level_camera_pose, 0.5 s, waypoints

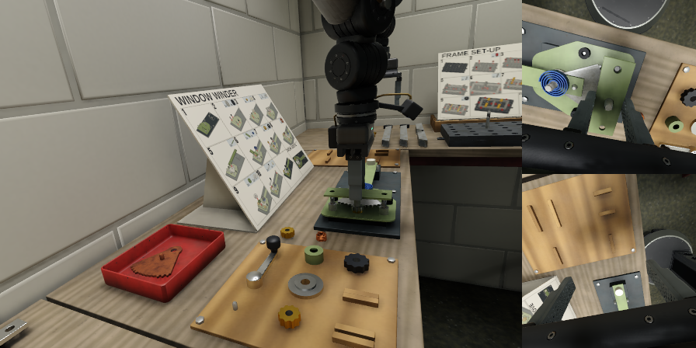R 316 93 850, 0 100 0, 91 0 -42, 100. L 153 196 495, 0 100 0, -41 0 -91, 37. Base. Camera 1126, -3 29 96, 99 11 0
R579523463500600500591500458100 L538549374500600500459500409037 B500500500

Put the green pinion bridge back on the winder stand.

R579523462 L538551374500600500459500409000
